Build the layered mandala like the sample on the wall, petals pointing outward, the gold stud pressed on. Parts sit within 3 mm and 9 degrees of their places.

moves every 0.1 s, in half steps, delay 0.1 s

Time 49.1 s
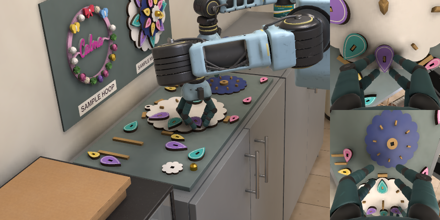C526 R523663651500600500588500453044t519470631i519531631m481530631r481470632e594609681 L508678588500600500596500529037t518525631i519472631m481480630r481518630e496602515

Lt500506500i500493500m500492501r500510501
Lt500503500m500494501r500508501
L502500499t500502500i500496500
L502498499m500498500
L502494499i500501500r500502500
L500484496t501500500i500504500m500499500r500502500
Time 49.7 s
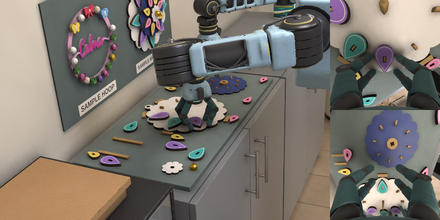C526 R523663651500600500588500453044t519470631i519531631m481530631r481470632e594609681 L508678588500600500596500529051t518531631i519464631m481471631r481529631e496602515

L498472490500496500500t500499500i500506500m500499500
L487468473500490500500t500501500i500503500m500497500r500502500
L470472445500480500500r500502500
L456482416500470500500m500498500
L444492393500462500500
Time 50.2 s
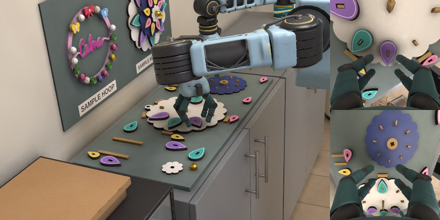C526 R523663652500600500588500453044t519470631i519531631m481530631r481470632e594609681 L505673583500600500594500535047t518531631i519468631m481469631r481531631e496600507

L439500385498460501500
L439510387497460499500
L449514404497466499500
L465514432498474501500
L481510460
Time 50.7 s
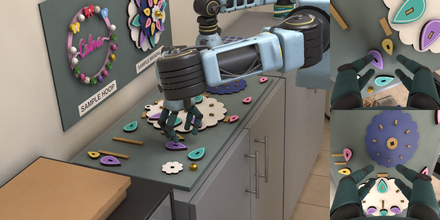C526 R523663651500600500588500453044t519470631i519531631m481530631r481470632e594609681 L493674562500600500581500559047t518532631i519468631m481469631r481531631e501600487

L492506482
L497502493500498500500
hold
hold
hold
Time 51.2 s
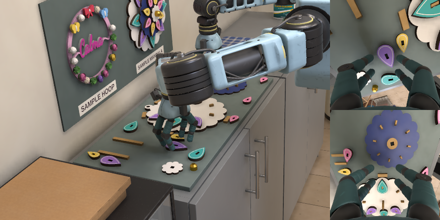C526 R523663651500600500588500453044t519470631i519531631m481530631r481470632e594609681 L492675558500600500578500562047t518532631i519468631m481469631r481531631e502600485

L503504501
L503510501
L504520500
L504526500
L502524499
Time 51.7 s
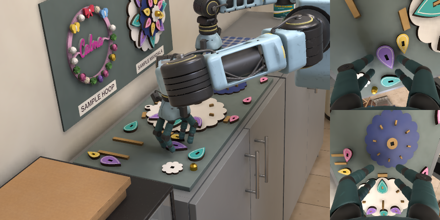C526 R523663651500600500588500453044t519470631i519531631m481530631r481470632e594609681 L492678559500600500578500562047t518532631i519468631m481469631r481531631e501601486

L502520499t500494500i500506500m500506500r500494500
Lt500498500i500503500m500502500r500497500e497500508
Lt500496499i500507499m500506499r500494499
Lt500495500i500505500m500505500r500495500
hold
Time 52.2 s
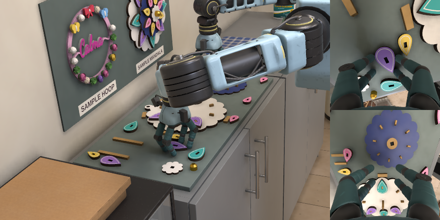C526 R523663651500600500588500453044t519470631i519531631m481530631r481470632e594609681 L492680558500600500578500562041t518528631i519471631m481473631r481527631e501601486

Li500505500m500504501r500496501
Lt500499500i500502500m500501500r500499500
Lt500497499i500507498m500504499r500495499
hold
L502496499t500496499i500509498m500505499r500495499
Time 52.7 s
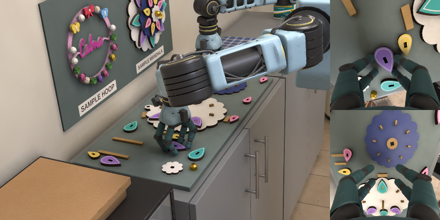C526 R523663651500600500588500453044t519470631i519531631m481530631r481470632e594609681 L492680559500600500578500562038t518525631i519471631m481478631r481522631e501601486

L503488501500500500500t500496499
L507472506500498500500
L513458516500494500500r500498499
L530458546500482500500
L546468578500470500500
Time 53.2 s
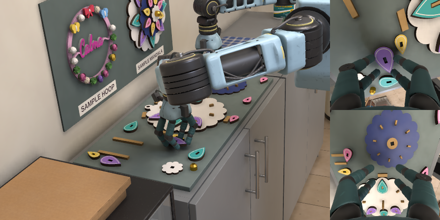C526 R523663651500600500588500453044t519470631i519531631m481530631r481470632e594609681 L493675561500600500576500565036t518524631i519472631m481481630r481521630e501600488

L562480611500458500500
L575490631500450500500e472504635
L581496642500444500500
L583498645501442502500
L584498647503442501500
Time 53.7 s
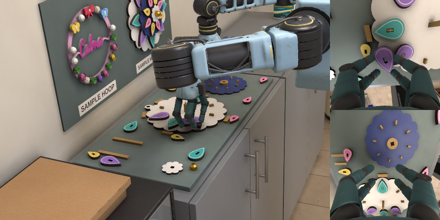C526 R523663651500600500588500453044t519470631i519531631m481530631r481470632e594609681 L507673587500600499550501587036t518524631i519472631m481482630r481521630e496601514

L584500647503444501500
L580502640502446499500
L573506628502450499500
L555506594503462501500
L535506561503476501500
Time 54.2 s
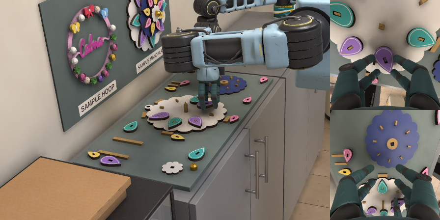C526 R523663652500600500588500453044t519470631i519531631m481530631r481470632e594609681 L522673614500600498516502599036t518524631i519472631m481482630r481521630e502605542

L517502530
L506500510503494501500
hold
hold
hold
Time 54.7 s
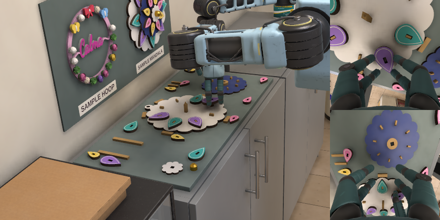C526 R523663652500600500588500453044t519470631i519531631m481530631r481470632e594609681 L524674618500600500510501599036t518524631i519472631m481482630r481521630e504605546

hold
hold
hold
L498500496
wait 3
L502502499500494500500
L503504503503488501500
L503508503503486501500
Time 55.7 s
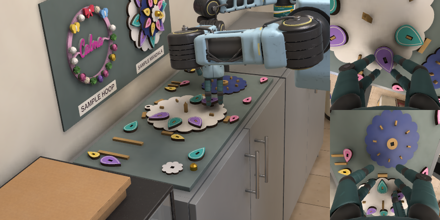C526 R523663652500600500588500453044t519470631i519531631m481530631r481470632e594609681 L524674619500600500508500600036t518524631i519472631m481482630r481521630e504606546

L503512501501490502500
L502516499501494502500
L502516499
L501512497
L501510497i500506499r500499500
